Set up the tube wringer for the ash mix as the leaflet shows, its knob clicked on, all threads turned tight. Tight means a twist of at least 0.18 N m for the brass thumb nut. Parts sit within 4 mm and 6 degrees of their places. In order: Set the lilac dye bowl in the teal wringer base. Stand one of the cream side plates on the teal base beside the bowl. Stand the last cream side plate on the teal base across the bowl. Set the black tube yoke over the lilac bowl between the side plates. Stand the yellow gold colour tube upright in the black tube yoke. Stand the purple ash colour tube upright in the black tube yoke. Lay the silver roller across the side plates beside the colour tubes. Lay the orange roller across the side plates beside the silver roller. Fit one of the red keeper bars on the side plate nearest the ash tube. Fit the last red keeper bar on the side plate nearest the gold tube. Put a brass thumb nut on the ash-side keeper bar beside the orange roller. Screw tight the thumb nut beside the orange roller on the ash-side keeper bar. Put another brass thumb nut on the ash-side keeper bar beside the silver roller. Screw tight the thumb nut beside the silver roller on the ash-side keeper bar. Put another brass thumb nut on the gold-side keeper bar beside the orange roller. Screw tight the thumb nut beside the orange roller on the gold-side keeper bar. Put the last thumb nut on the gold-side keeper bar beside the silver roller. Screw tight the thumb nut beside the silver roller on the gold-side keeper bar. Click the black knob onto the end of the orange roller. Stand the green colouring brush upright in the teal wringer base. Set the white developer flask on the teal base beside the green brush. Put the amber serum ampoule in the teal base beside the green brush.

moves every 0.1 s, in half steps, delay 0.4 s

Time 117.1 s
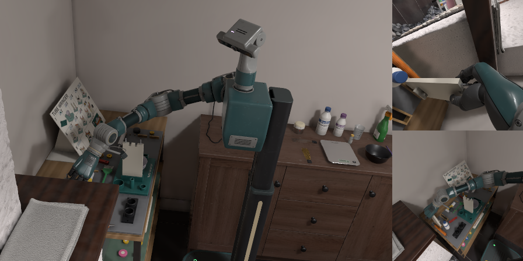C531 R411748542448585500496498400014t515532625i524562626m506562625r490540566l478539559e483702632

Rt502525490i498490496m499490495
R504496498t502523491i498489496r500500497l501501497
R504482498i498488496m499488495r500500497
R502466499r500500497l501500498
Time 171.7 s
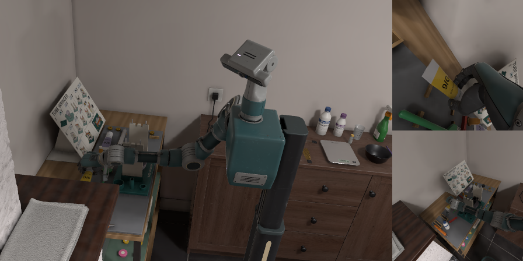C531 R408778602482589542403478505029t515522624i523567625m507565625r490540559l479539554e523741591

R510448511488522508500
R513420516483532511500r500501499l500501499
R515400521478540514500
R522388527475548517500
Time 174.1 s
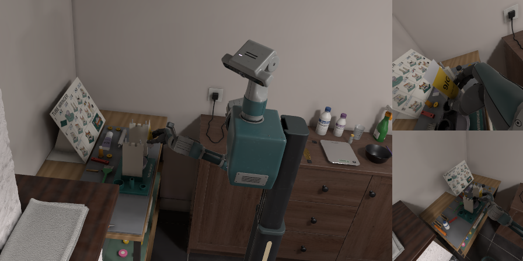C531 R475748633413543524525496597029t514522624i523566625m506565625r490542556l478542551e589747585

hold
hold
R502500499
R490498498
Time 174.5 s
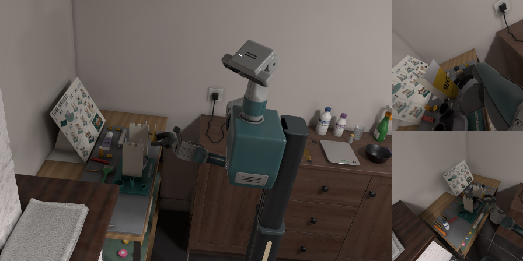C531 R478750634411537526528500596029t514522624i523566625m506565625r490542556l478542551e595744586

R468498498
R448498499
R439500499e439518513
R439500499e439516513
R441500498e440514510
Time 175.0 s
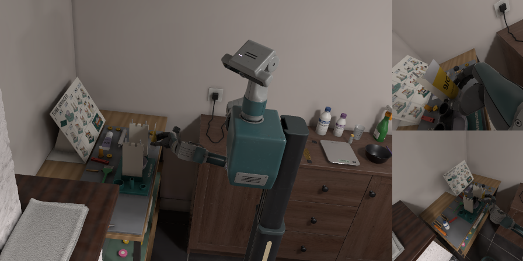C531 R478750634411537526528500596029t514522624i523566625m506565625r490543556l478542551e594745586

R454506498e453510504
R474516497e477504498
R492518497e494502496
R501510497501500502500e502500499
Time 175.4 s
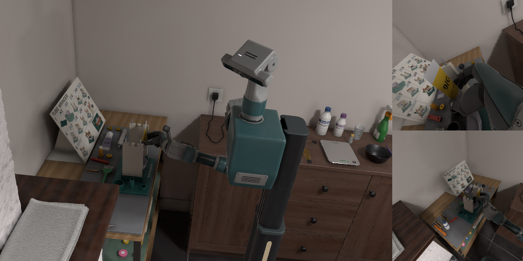C531 R466751634411537526528500596029t514522624i523566625m506565625r490543556l478542551e582748587

hold
hold
hold
hold
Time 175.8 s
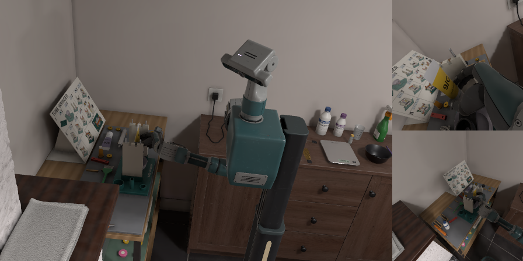C531 R459753634411537526528500596029t514522624i523566625m506565625r490543556l478542551e576750587

R502498499499500498500
R502502499
R501506497
R503510496
R503510496
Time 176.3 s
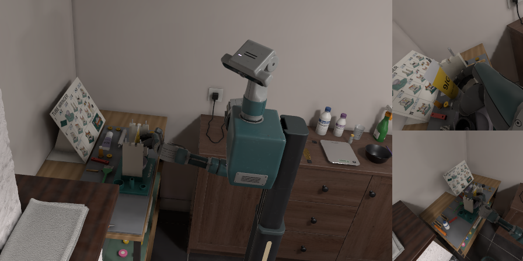C531 R459754634411536526528500596029t514522624i523566625m506565625r490543556l478542551e576750587

R502510499
R502510499
R501510497
R501512497
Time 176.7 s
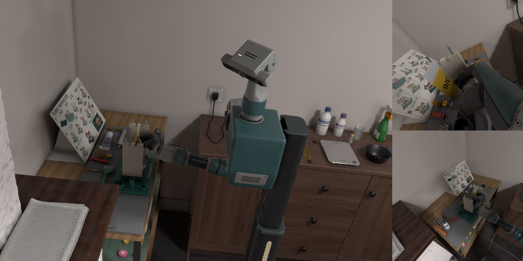C531 R459756634411537526528500596029t514522624i523566625m506565625r490543556l478542551e576750587

R501510497
R502510499
R502510499
R502508499
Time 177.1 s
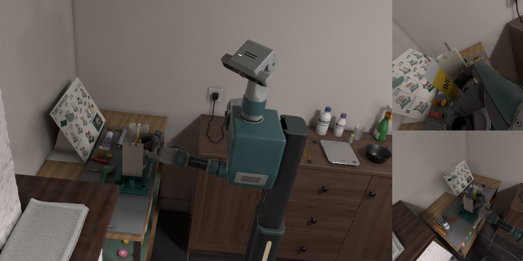C531 R459758634411537526528500596029t514522624i523566625m506565625r490543556l478542551e576750586

hold
R503502496
R501498497
hold
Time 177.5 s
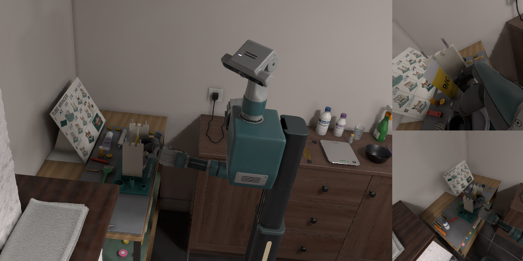C531 R459760635411537526528500596029t515522624i523567625m506565625r490543556l478542551e576750585

hold
hold
hold
hold
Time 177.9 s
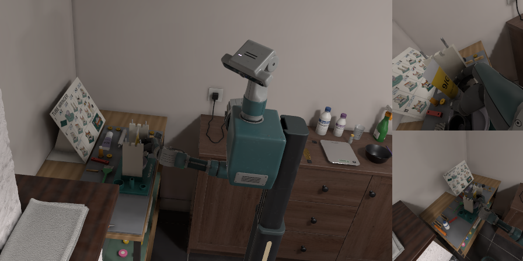C531 R459760634411537526528500596029t515522624i523567625m506565625r490543556l478542551e576750585

Rt501509498i500496499m500496498
R503500496t500502500i500499500m500499500
Rt500499500i500501500m500501500
Rt500499500i500501500m500501500
Rt500499500i500502500m500502500
hold
R508498498
R526498498t500501500m500503500r500499502l500499501
R548498498t500502500i500501500r500500503l500500503
R568500497r500500503
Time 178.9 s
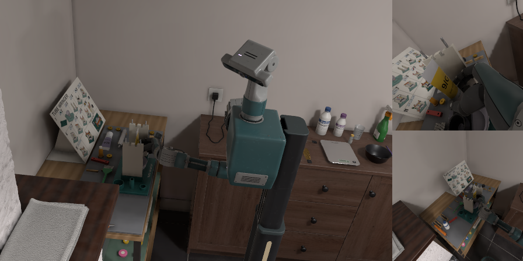C531 R459760634411537526528500596032t515520625i524568625m506567625r490543556l478542551e576750585

R576498495r500500504l500499503e575474507
R572498495t499501500l500499503e573470517
R555500497r500497504l501498505
R529500499r500498504l501498503
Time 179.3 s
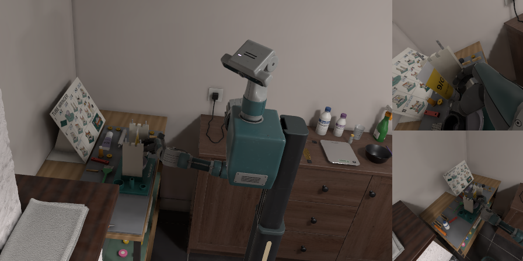C531 R464760634411537526528500596034t516521625i524570625m506570626r490542558l478542552e581749584

Rl501499503
R499500498r500500502
hold
R501490497r500500501
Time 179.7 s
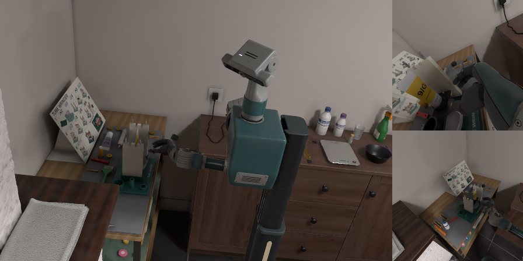C531 R478760634411537526528500596033t515522625i524570625m506571626r490541562l478540557e595744585

R501468497
R499442498e500494522
R499418498e497492533
R499402498e491494536
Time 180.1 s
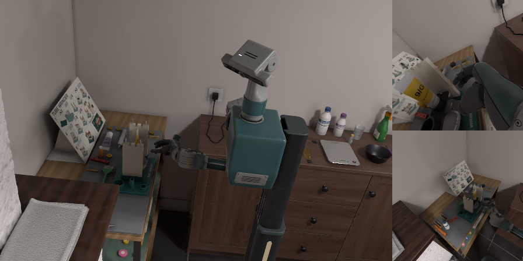C531 R479761634411537526528500596033t515522625i524570625m506571626r490540566l479539560e596744585

R499396498e484498535
R499400498e478500536
R499412498e472500534
R499426498e472500530
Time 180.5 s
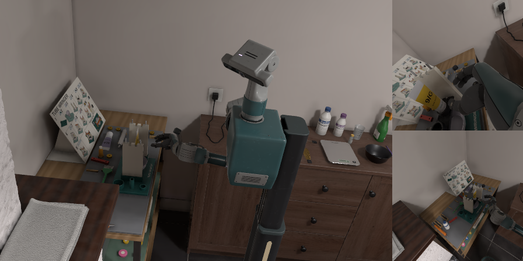C531 R479750633411537526528500596033t515522625i524570625m506571626r490540566l479539560e596743588

R499442498e474500524
R499460498
R499480498
hold
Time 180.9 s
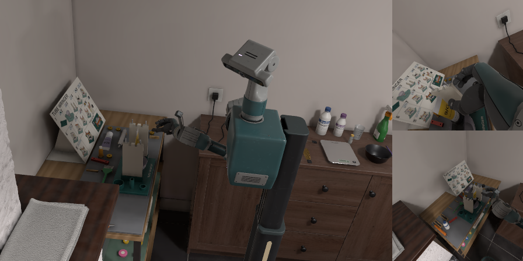C531 R479729633411537526528500596033t515522625i524570625m506571626r490540566l479539560e592743595

hold
hold
hold
hold
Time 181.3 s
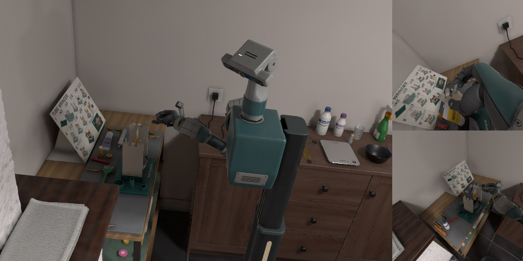C531 R479721633411537526528500596033t515522625i524570625m506571626r490540566l479539560e588743599

hold
R501500497
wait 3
B500496500
B500488500
B500477500
B500467500
B501459500
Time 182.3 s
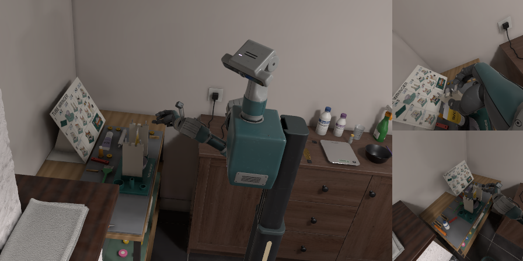C531 R479721633411537526528500596033t515522625i524570625m506571626r490540566l479539560e588743599

B501454500
B501451500
B500451500
B500454500
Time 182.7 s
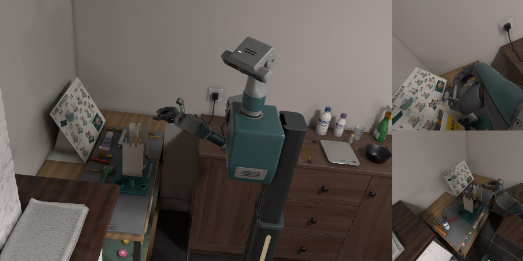C531 R479721641411537526528500596033t515522625i524570625m506571626r490540566l479539560e588743607

B500459500
B501465500
B501473500
B500483499
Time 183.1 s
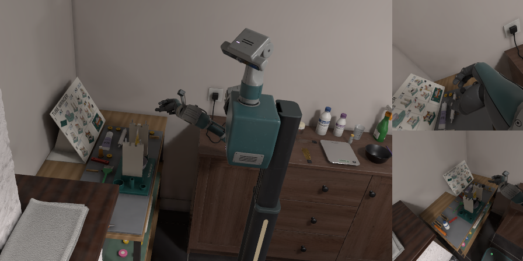C531 R480721664411537526528500596033t515522625i524570625m506571626r490540566l479539560e589743627

B500493500
hold
hold
hold
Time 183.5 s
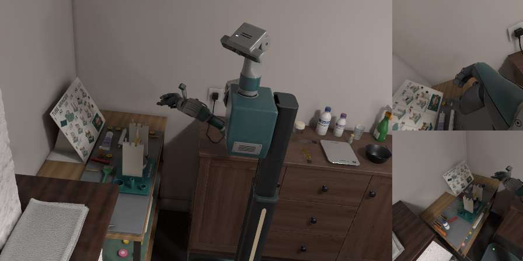C531 R481721678411537526528500596033t515522625i524570625m506571626r490540566l479539560e589743642

hold
hold
hold
hold
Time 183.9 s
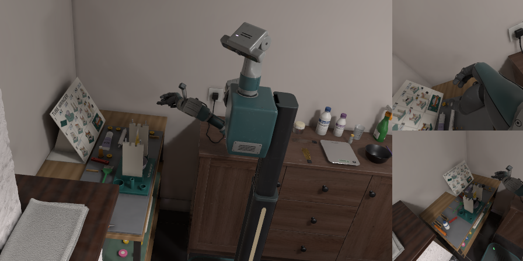C531 R480720678411537526528500596033t515522625i524570625m506571626r490540566l479539560e589743644

hold
R479506493506494490500t500496500i500505500m500505500
R452514489509486478500
R425520484514476466500e436488564
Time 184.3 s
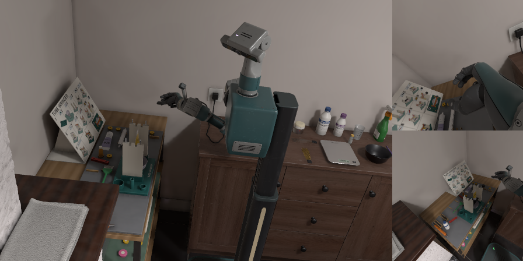C531 R481721679411537526528500596033t515522625i524570625m506571626r490540566l479539560e589743644

R408526482520470459500m500501500e420480576
R399532482523466453500e408472575
R395534483524462450500e403466569
R398534489524458450500e410456566
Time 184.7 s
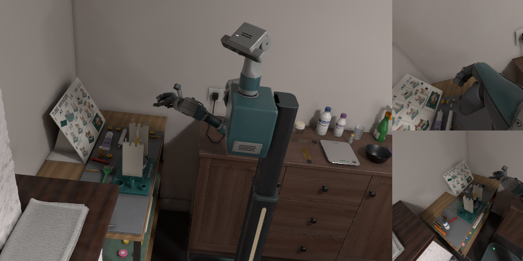C531 R474723677414545522522493597041t515519625i524575625m506575626r490540566l479539560e585743647

R403536495523456453500e417452558
R411538502524454454500e424450549
R415540505524454454500e427452541
R420542507524454454500
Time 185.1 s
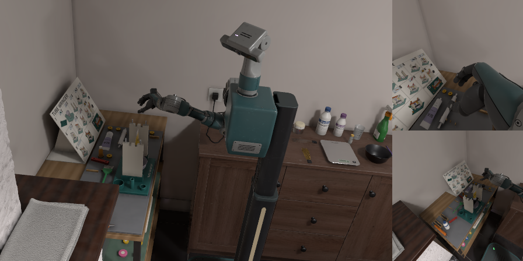C531 R453731674429570512491475596042t515518625i524575625m506576626r490540566l479539560e566738662

R426544504522454455500
R432548503523452457500
R437552505523452457500
R445560507524450459500
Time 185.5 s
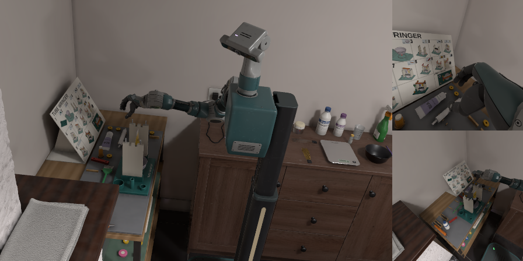C531 R435740675454589507452469582042t515518625i524575625m506576626r490540566l479539560e549728672

R453568508522450460500
R460574509522452464500
R467574510521454467500
R475566508520458472500
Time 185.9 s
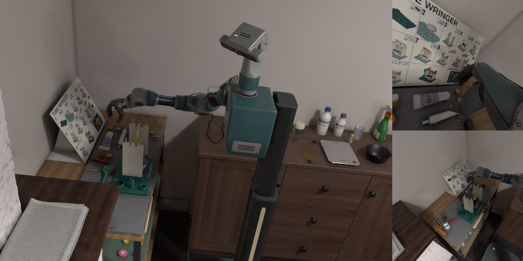C531 R421751677482598512420478556042t515518625i524575625m506576626r490540566l479539560e534720674

R481556507515466477500
R488544506512474483500
R491532505508480489500
R496516502504488496500
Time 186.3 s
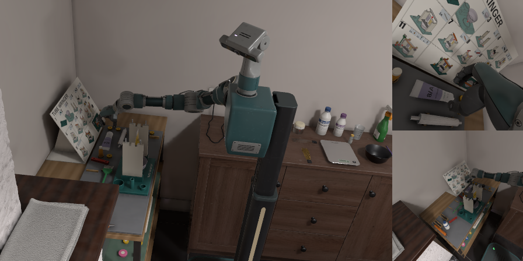C531 R414766681502597525403496523042t515518625i524575625m506576626r490540566l479539560e521716670

R501504497
hold
hold
hold
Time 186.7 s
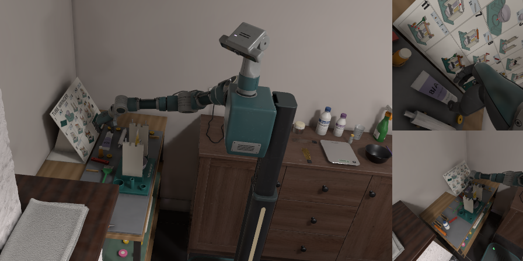C531 R411775683508594533400506506042t515518625i524575625m506576626r490540566l479539560e514715666

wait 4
R508512503503500501500
R511528508
R512540514501500502500
R507540514501500502500
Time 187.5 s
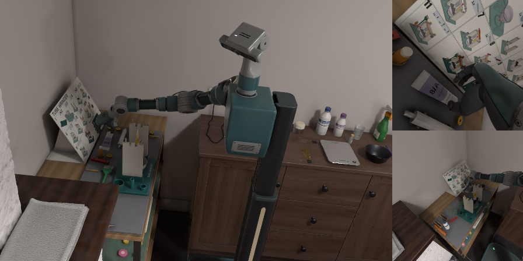C531 R411775683508594534400506505042t515518625i524575625m506576626r490540566l479539560e514715665

R506536512
R505526509
R504514504501500502500
hold
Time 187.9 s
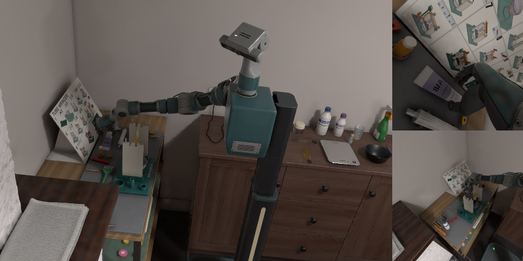C531 R412782686507594534400505505042t515518625i524575625m506576626r490540566l479539560e514716664

hold
hold
hold
hold
